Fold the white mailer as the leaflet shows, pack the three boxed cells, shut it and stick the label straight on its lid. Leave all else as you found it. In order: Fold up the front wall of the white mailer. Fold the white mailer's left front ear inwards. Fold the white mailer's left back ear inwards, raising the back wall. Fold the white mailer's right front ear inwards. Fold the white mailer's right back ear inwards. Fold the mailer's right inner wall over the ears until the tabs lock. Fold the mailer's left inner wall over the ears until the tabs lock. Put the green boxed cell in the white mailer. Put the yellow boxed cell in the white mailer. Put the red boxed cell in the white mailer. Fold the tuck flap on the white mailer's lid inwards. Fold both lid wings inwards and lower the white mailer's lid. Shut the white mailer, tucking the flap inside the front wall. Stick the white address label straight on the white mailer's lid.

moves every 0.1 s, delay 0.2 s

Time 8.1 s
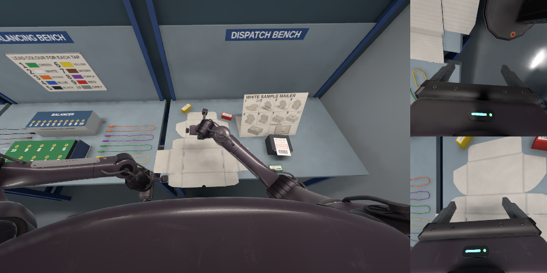C557 R486662362474582551597522513110e567615273 L436683285496600499512500401110e380568268

R497524472487489507500e516473531
R514527471483493504500e515473527
R528527473481496501500e515473524
R537525476480499498500e513474521
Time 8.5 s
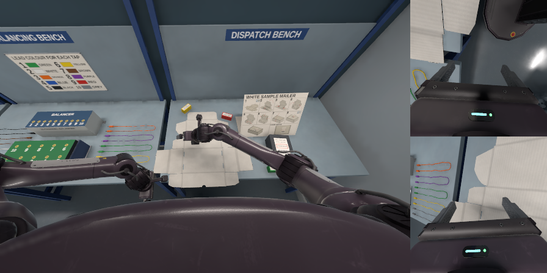C557 R475668353452580537588539528110e574604287 L436683285496600499512500401110e380568268

R542521480480502496500e510476517
R542516484482504496500e508479513
R537511487485504496500e506483510
R530507490489504496500e503487509
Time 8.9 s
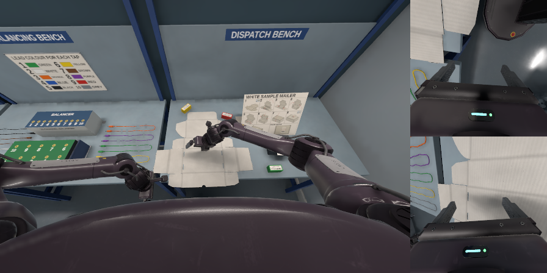C557 R490680343454588512588544517110e581593295 L435683285496600499512500401110e380568268

R520503494493503497500e501492506
R510500497496501498500
R503500498
hold
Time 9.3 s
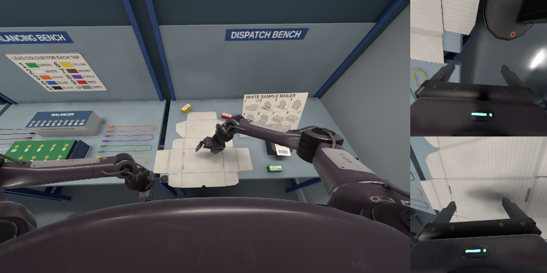C557 R502683340459591500591541504110e584587298 L435683285496600499512500401110e380568268

hold
hold
hold
hold
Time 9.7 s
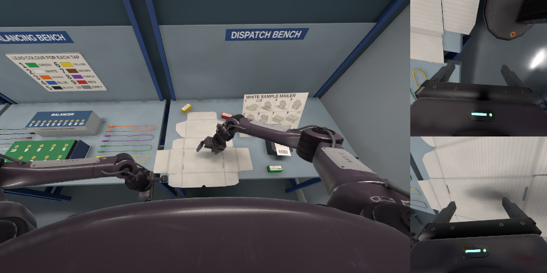C557 R503683339459591498591541503110e584587298 L435683285496600499512500401110e380568268

R502498498
hold
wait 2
R500502499500500500460 L519501499500500500460
R500505499500500500460 L537503500500500500460
